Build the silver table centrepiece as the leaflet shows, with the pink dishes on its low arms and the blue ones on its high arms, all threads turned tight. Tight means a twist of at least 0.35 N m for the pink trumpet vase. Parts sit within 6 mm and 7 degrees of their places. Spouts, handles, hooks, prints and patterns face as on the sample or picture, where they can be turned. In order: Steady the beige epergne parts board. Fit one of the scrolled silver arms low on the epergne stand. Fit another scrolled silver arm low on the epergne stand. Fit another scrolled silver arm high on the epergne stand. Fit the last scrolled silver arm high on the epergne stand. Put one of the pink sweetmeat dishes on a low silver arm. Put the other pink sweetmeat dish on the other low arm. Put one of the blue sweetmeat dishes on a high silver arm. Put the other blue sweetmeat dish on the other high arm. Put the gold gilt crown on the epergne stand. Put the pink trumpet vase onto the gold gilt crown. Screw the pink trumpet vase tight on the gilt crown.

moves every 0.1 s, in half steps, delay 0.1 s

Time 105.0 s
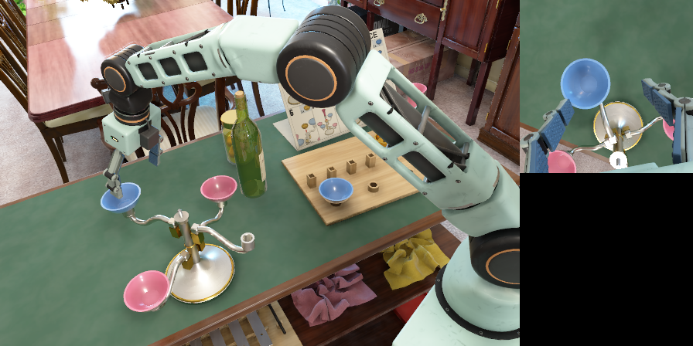C541 R420641419472594517553501585106e514555365

R615534534494518497500
R611532532496516496500
R612534533496516496500
R614534532494516497500
R614532532493516496500
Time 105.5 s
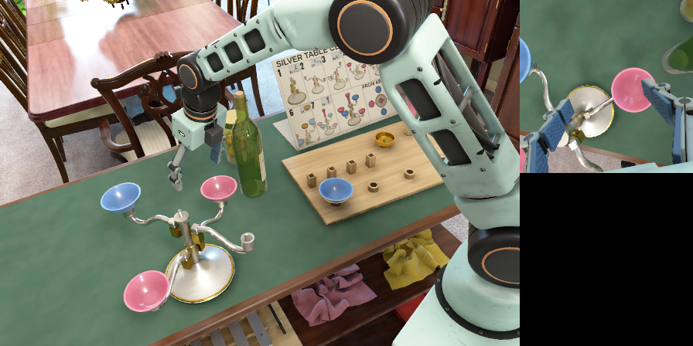C541 R451649428476595517566503575106e529544365

R614534532493516493500
R613534531493516493500
R611532532492516494500
R614534532490516493500
R615534534490518493500
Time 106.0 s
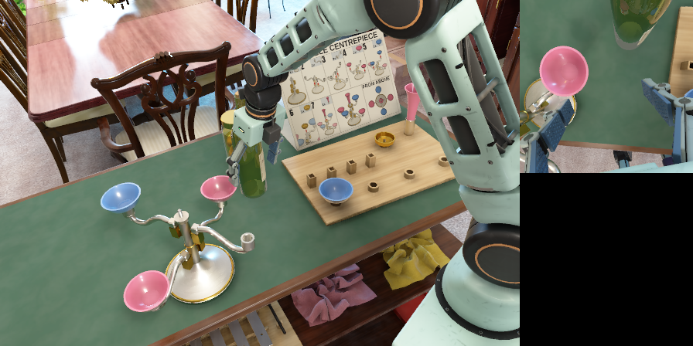C541 R482658437482597514576505565106e539540370

R614534532492518491500
R613534531490516490500e507506527
R607536528490516490500e502512531
R601540528490516490500e499516537
R587542524490514490500
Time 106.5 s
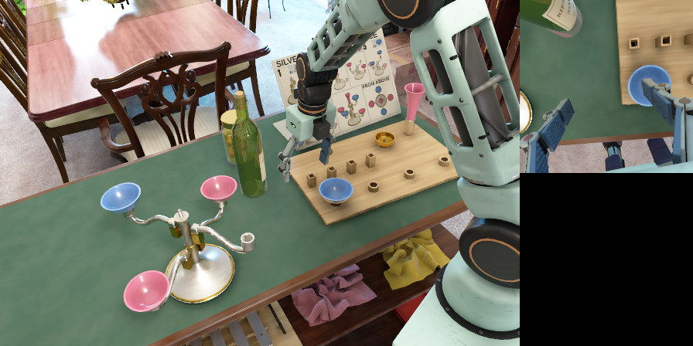C541 R512667445491599507586504551106e543541377

R570544521492512489500
R545540512493508490500
R523532506496506493500
R508518503
hold
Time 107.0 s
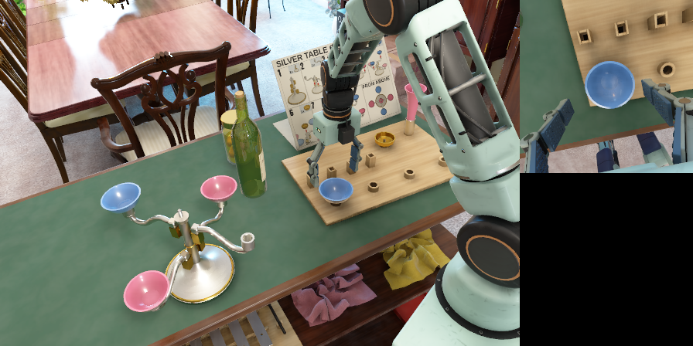C541 R529678450499600500591501542106e541547387

hold
hold
R500500500499500499500
R500510500
R501526501
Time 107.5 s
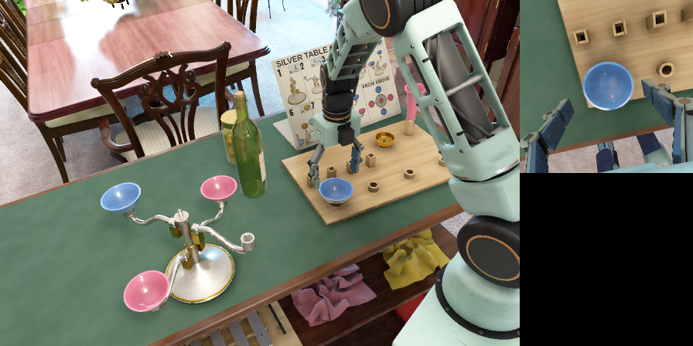C541 R529679450500600500591500542106e540547388

R503540503
R503550503
R503548503
R501538501
R500524500
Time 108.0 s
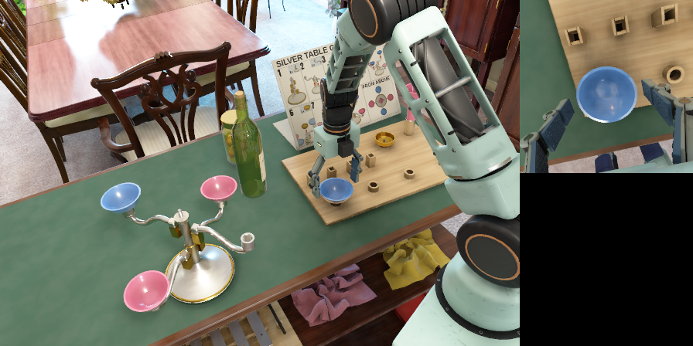C541 R530689450500600500591500542106e538553394

hold
hold
hold
R500500500500500500478
hold
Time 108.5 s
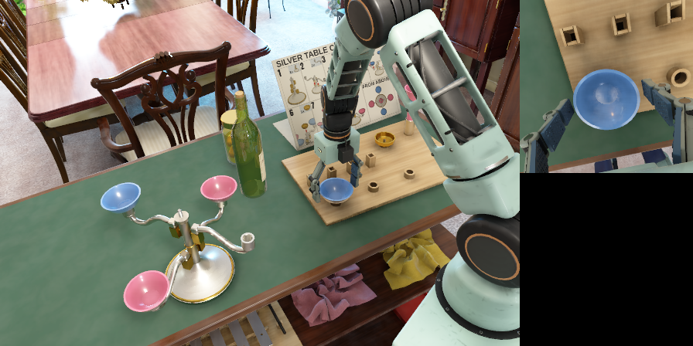C541 R530692450500600500591500542106e537554395

hold
hold
hold
hold
R500494500500500500494
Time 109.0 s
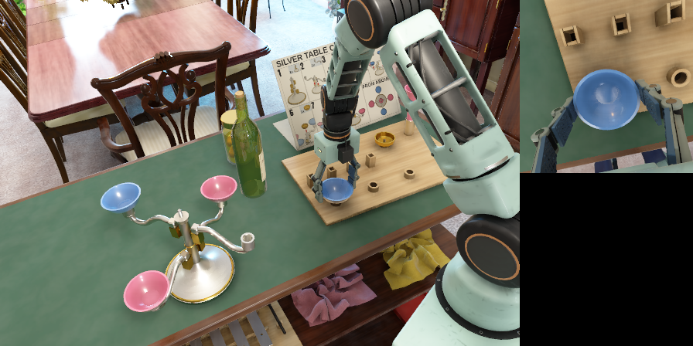C541 R530692451500600500591500542089e537554395

R500484500
R500470500
R501458499
R500446500
R500442500
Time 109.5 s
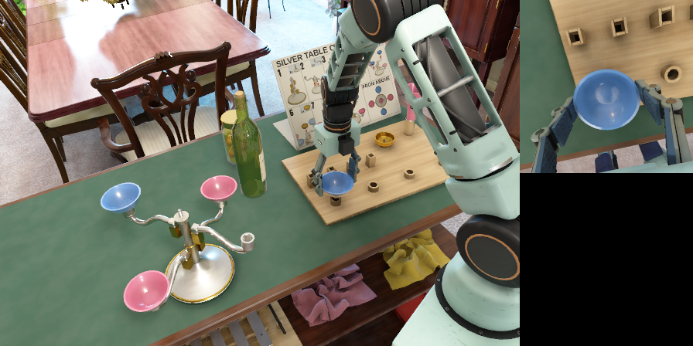C541 R530685450500600500591500542088e539551392

R500450500
R500464500
R499480499
R500492500
hold
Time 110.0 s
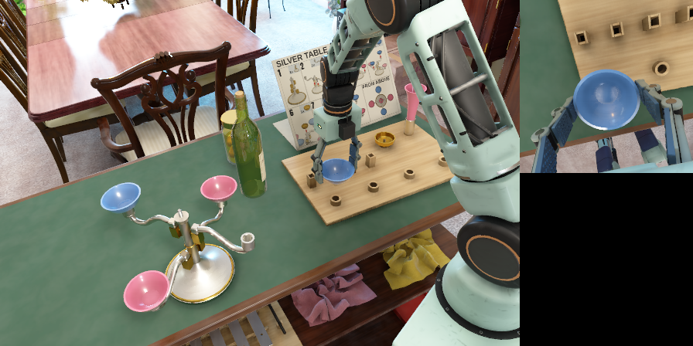C541 R530675450500600500591500542088e542546386

hold
hold
R496486498503498503500
R490470493506494506500
R479452478508488509500
R467442465511484509500
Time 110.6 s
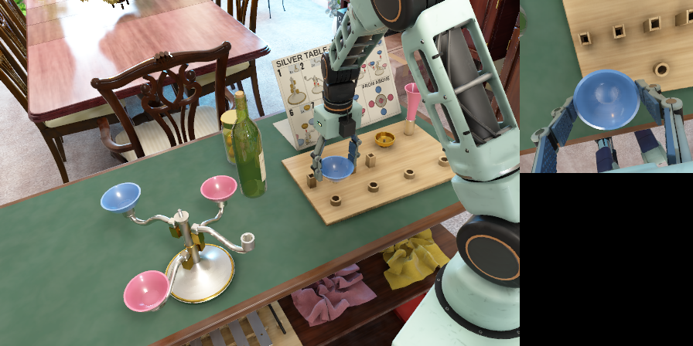C541 R529672450498600502590501544088e544544384

R449440449513482510500
R433446436513480510500
R427452429513476507500
R425456428511476506500
R425458428507478504500
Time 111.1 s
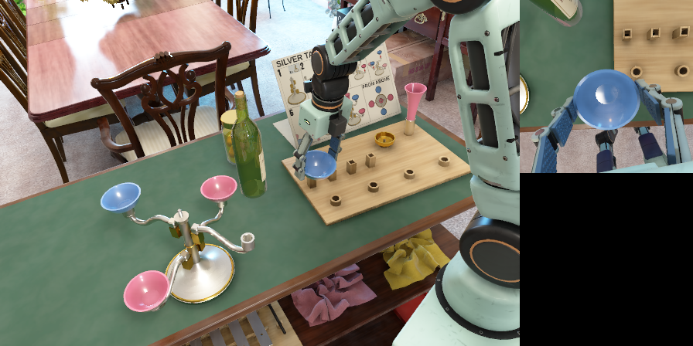C541 R514657435488598513580502560088e554533365

R424458426506478503500
R425460425504478499500
R427460426502478496500
R424458426497478494500
R425458425495478491500
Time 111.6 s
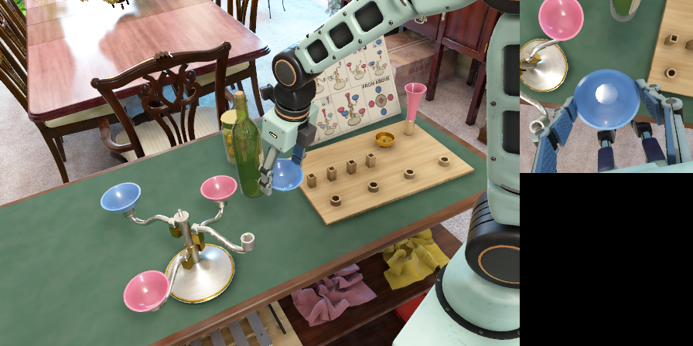C541 R494646415485598516566498575088e559530354

R425460425493476490500
R428468428490476490500
R436484436489480488500
R446502447489482488500
R465516464490486493500
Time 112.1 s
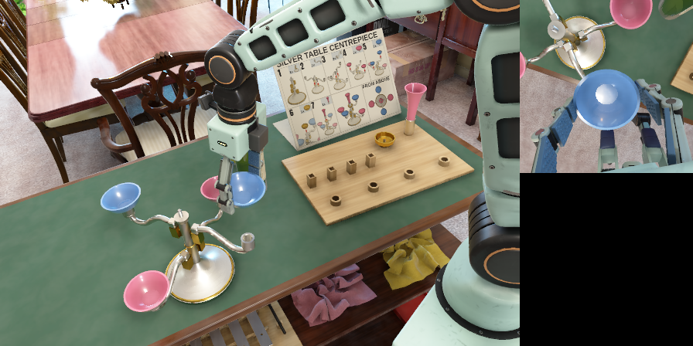C541 R475637396493599507549498587088e551532353

R485522484493494496500
R496514496496498498500
hold
R500500500
hold
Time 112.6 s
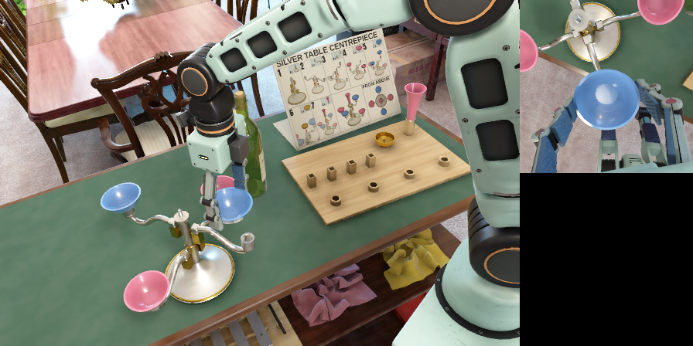C541 R470640391497600501543500590088e544534355

R503502500
R509506495
R516512488
R523518481
R527520479
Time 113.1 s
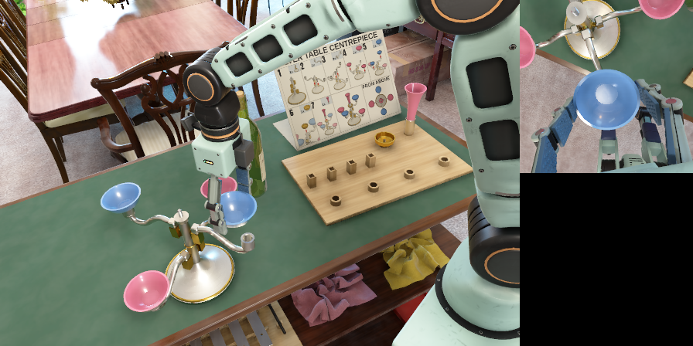C541 R472642389497600501543500590088e546534355

R524518482
R519516488
R510512493
R501510499
R500512500
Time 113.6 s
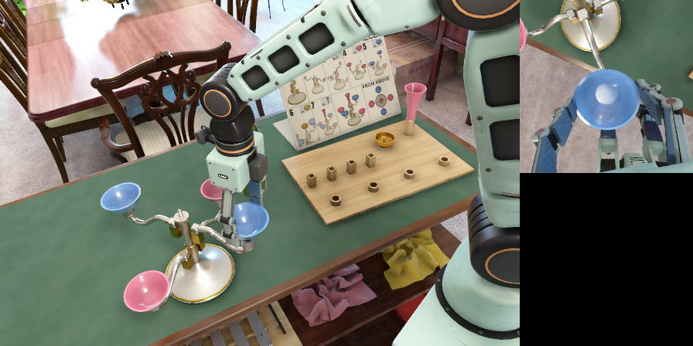C541 R477647385497600501543500590088e549533353

R500512500
R500514500
R500516500
hold
hold
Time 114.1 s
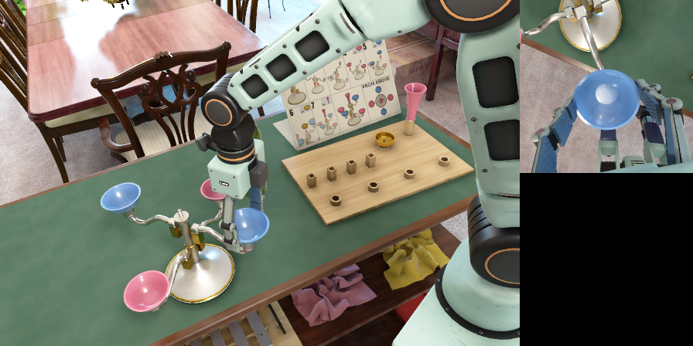C541 R477651385497600501543500590088e547533354

hold
hold
R500510500
R500518500500500500517
R500516500
hold
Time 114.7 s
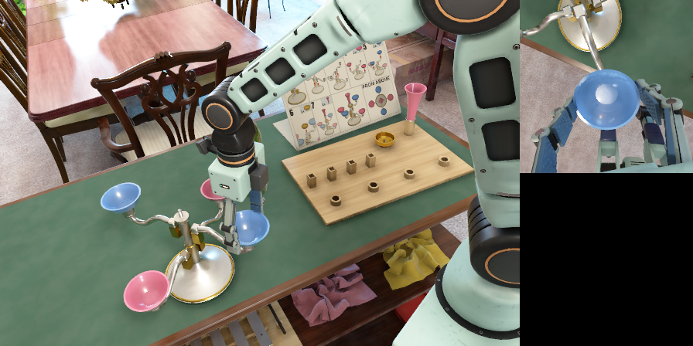C541 R477653385497600501543500590089e546534354

hold
R500496500
R500482500
R503464503
R512446516506510503500
